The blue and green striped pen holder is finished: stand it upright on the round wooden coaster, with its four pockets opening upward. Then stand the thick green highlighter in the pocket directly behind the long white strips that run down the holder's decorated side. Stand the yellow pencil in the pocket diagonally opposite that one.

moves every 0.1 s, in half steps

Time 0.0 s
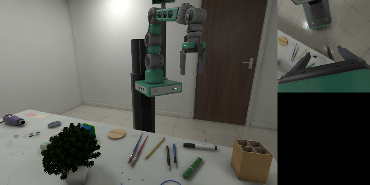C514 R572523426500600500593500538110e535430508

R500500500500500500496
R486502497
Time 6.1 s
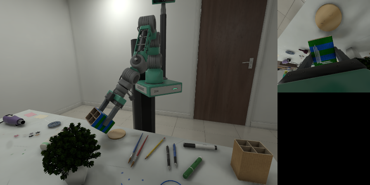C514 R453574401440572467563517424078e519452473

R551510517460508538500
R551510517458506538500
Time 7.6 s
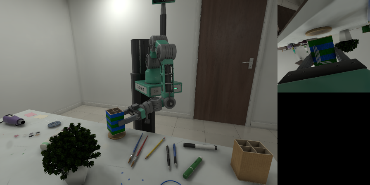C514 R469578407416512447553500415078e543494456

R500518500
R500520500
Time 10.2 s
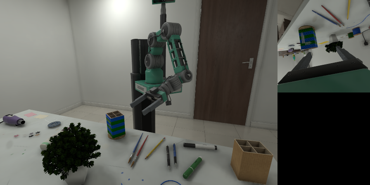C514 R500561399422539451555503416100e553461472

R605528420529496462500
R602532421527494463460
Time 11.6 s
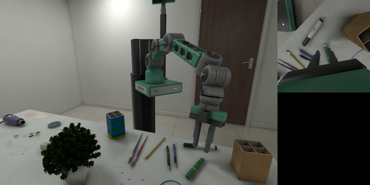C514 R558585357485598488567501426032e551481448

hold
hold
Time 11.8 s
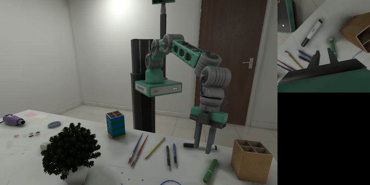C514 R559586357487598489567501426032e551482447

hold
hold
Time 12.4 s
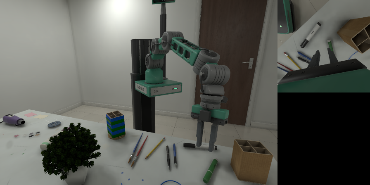C514 R563583357491598484569494428032e550479449

R557490496480488480500
R544510495485490482500
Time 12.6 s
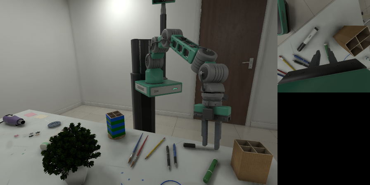C514 R568583356498597477571485431029e550475452

R527518495490494488500
R510518495
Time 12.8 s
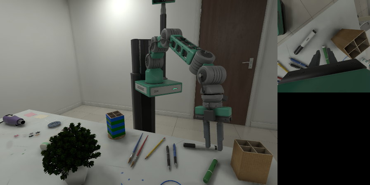C514 R570585356501597475572481433029e549474452

hold
hold
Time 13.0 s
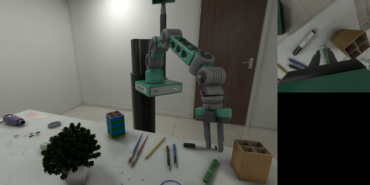C514 R570585356502597475572481433029e549475452

hold
R503524497
R508548495
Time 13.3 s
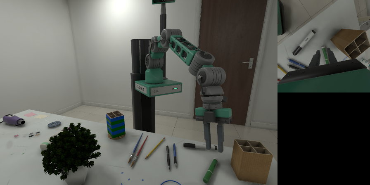C514 R570586355502597474572481433029e549475452

R508560495
R507546494
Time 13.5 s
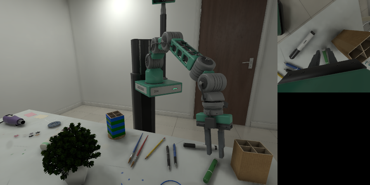C514 R571592355502597475572481433029e550480450

R503526497
R503514499500498500480
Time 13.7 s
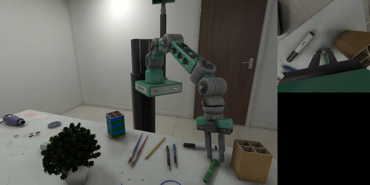C514 R572595354502597475572481433029e550482449

R501506498
R500504500
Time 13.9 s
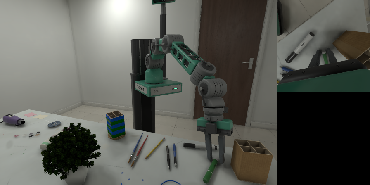C514 R572596354502597475572481433029e550482449

hold
hold
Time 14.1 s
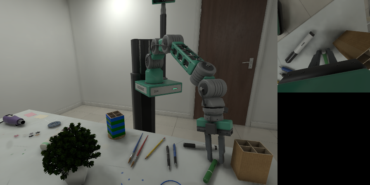C514 R572596354502597475572481433024e550482449

hold
hold
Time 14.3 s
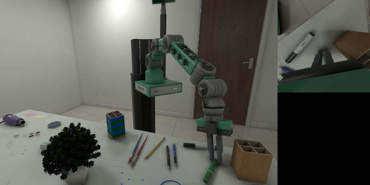C514 R572596354502597475572481433015e550482449

hold
R498500499500500500494
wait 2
R497476501
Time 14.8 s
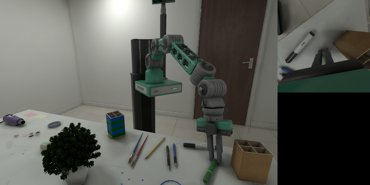C514 R572596354502597475572481433015e550483449

R492450505499498502500
R470416517496488509500
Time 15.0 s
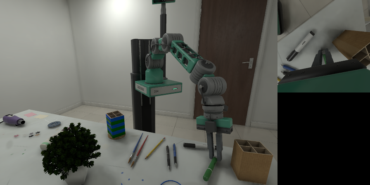C514 R571592354502597474573481434015e550479450

R448404532496474522500
R427398541496458535500
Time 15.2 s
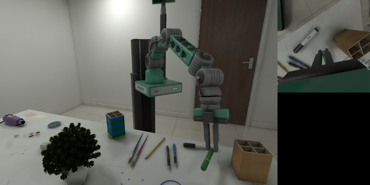C514 R567584357499596472578484440015e549471454

R414404547497446548500
R403416553502436558500
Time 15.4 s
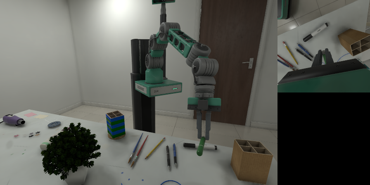C514 R559574361490595470589494454015e548463460

R396422555506432564500
R390428559511432568500
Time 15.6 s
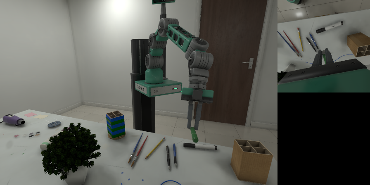C514 R549567367479592467596513475015e547457466

R390432559513436567500
R388436560518440566500
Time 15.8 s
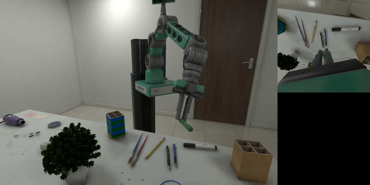C514 R539560372467588465594534496015e547452471

R387440562522442566500
R384444565526444567500
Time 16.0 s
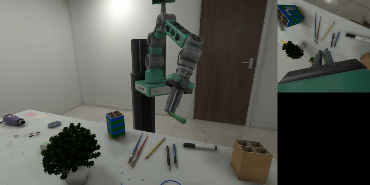C514 R529555378457582463584552516015e546448476

R384446565530448567500
R383450567534450568500
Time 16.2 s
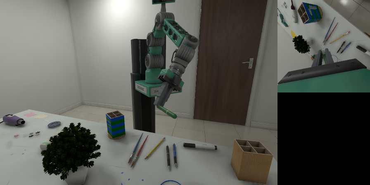C514 R518549384447575461567566535015e544445481

R381452567538452570500
R381456567544454572500
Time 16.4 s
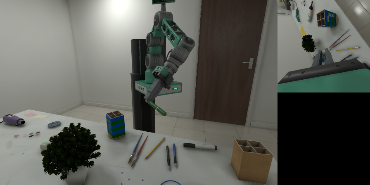C514 R507545390438567460545572553015e543443484

R381458567549458574500
R389464563553462575500
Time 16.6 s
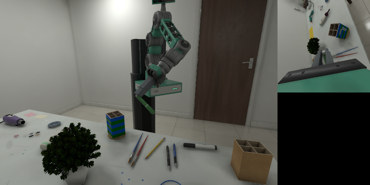C514 R496541397429558460519570568015e541442486

R393468563557466577500
R404474558559470576500
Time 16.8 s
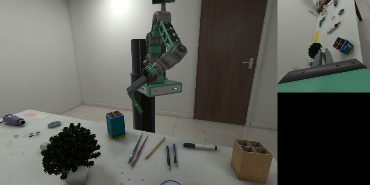C514 R486538403421547461495559581015e541442486

R413482551562476574500
R430490540558482567500
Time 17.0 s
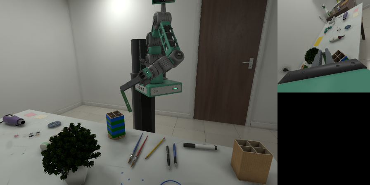C514 R478536408415535462476538589015e541445482

R448494532551488558500
R469498520538494542500
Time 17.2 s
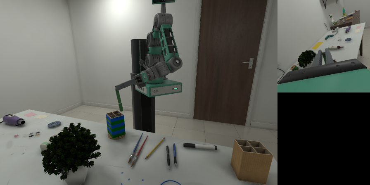C514 R472535411410525463466516593015e542448477

R481500512526496529500
R490500505
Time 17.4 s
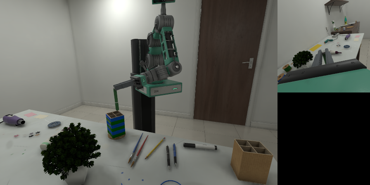C514 R470535412409519464464503593015e543452473

R497500503504500506500
hold
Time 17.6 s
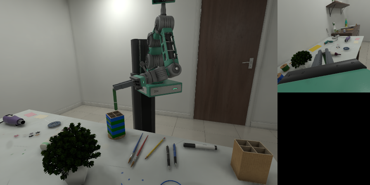C514 R469535413408517464464500593015e543452472

hold
hold
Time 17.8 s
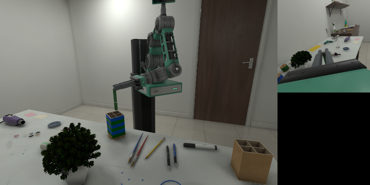C514 R470535413408517465464500593015e543453472

R498518499
R498538499
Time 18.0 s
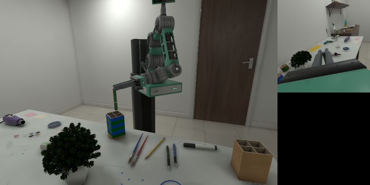C514 R470536413408517465464500593015e543453471

R500558500
R500566500
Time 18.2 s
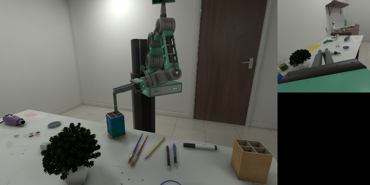C514 R469541412408517465464500593015e544457468

R500572500
R500574500
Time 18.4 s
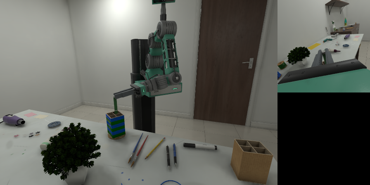C514 R469548413408517465464500593015e545463464

R500574500
R500570500
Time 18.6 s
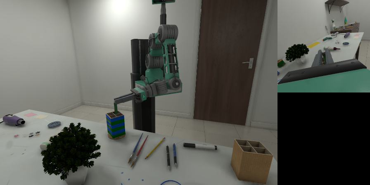C514 R469555413408517465464500593015e546469460

R500556500
R500540500
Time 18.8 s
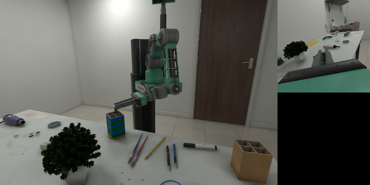C514 R469561412408517465464500593015e547474457

R502522501
R500512500
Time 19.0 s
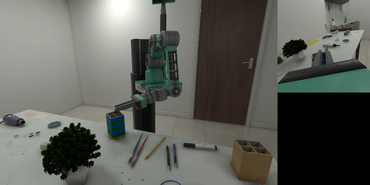C514 R469564413408517465464500593015e547476456

R500506500
R500504500500500500523
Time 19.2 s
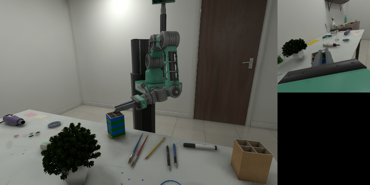C514 R469564413408517465464500593015e547477456

hold
R500502500
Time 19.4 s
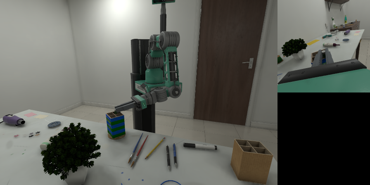C514 R470565413408517465464500593015e547477456

hold
hold
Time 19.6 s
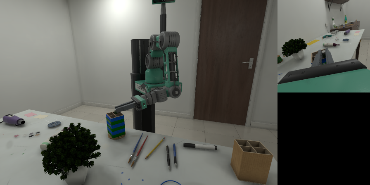C514 R469565413408517465464500593020e547477456

hold
hold
